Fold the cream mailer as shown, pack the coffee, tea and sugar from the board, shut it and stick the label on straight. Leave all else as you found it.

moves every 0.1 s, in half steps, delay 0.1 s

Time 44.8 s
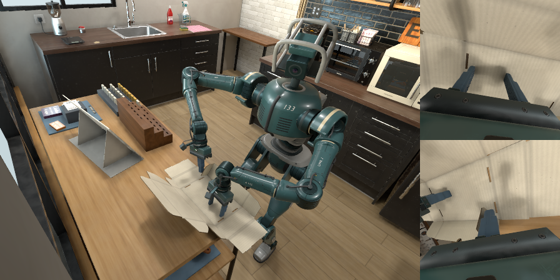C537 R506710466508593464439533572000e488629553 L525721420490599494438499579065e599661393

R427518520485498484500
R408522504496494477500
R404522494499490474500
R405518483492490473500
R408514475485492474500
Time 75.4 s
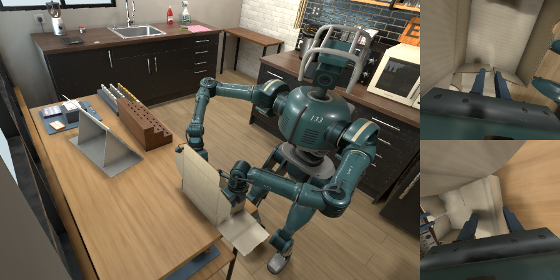C537 R503708453503594467439528574056e512638544 L538706412492600506577502564021e610650378

R492530497501506552500
R489528499498506549494
R486524499493504538500
R484520503490502522486
R484516509494500511500
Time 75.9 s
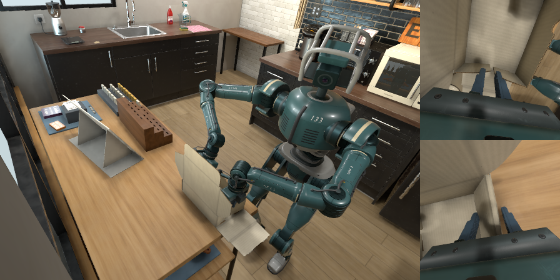C537 R501714452460585466436501577050e511641540 L538706412492600506577502564021e610650378

R484510512498500504481
R485502513e502492511
R487496512501502501481
R491494508
R494496502
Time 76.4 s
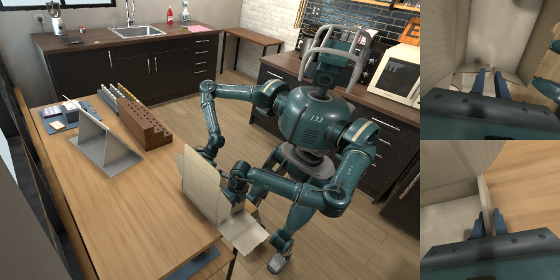C537 R499715455456582463436500577014e512641543 L538706412493600506577502564021e610650378

R493496504501500499497
R493500504
R496512504
R498524504
R498530504
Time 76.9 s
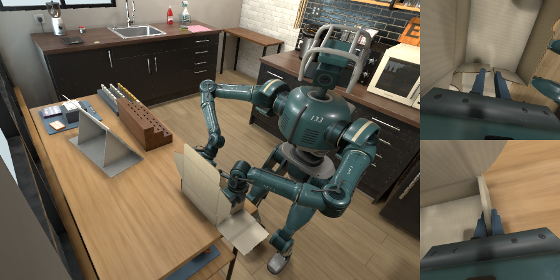C537 R498715455455582464437500577009e512642543 L538706412493600506577502564021e610650378

R498540504
R498548504
R498548504502500496504
R498544504
R498538504 L504520499500498494479
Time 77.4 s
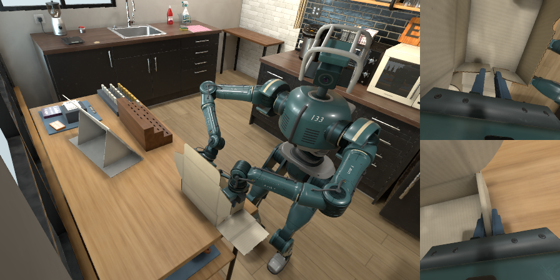C537 R498718455455581464437499578013e512643543 L538706412492600506577502564021e610650378

L509498492500494494500
R496532504498500504495 L519476483502484493500
R494522502498500504500 L529462461502458496500e533478471
R494516502 L543462443499434496500e549476462
R496514501 L551480436499424496500e559486461
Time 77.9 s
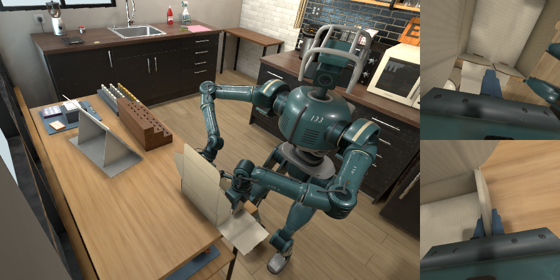C537 R499719455457583465437500578009e512643543 L542702407494600506566500575000e614647374

L550496439500422494500e553496469
L547520442499420493500e548506476
L544538445499422493500e547512480
L543548446498422494500
L543552446498422494500
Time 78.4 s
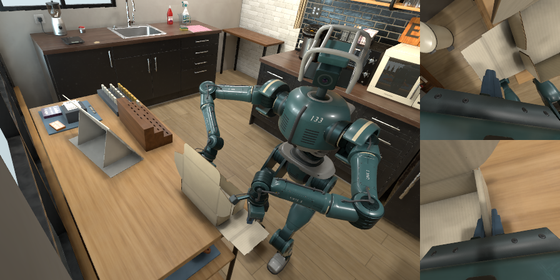C537 R499718455457584465437500577009e512643543 L556703391496600502497498600000e629647366

L543554446499420496500
L540550451499426496500
L524530470499454496500
hold
hold
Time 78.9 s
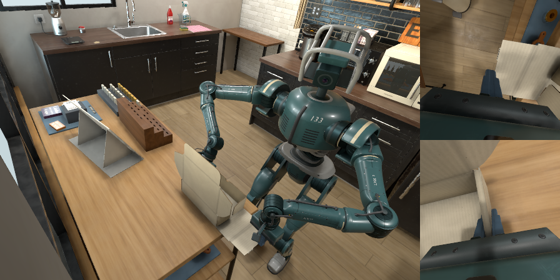C537 R499718455457584465437500577009e512643543 L566715378500600500437500578000e639653363

hold
hold
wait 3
L504522499522496531500
L506540498542492562500e634532488
L507546496548490570500e636534500
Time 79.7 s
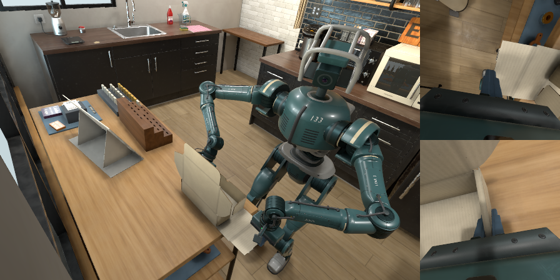C537 R499718455458584465437500577009e512643543 L566717378491599506437489577000e645654363

L500544503547492562500
L491540511538494546500
L482530516529496530500
L480506520517498517500
L483482517509500508500
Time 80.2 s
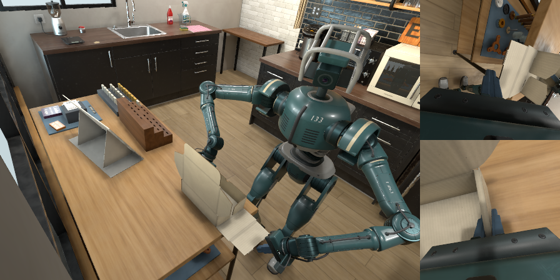C537 R499718455458584465437500577009e512643543 L566727379446575538451435558000e667665365

L488462513505500503500
L492456509505502503500
L486456515515506505500
L482458519524512506500
L477456526521516500500
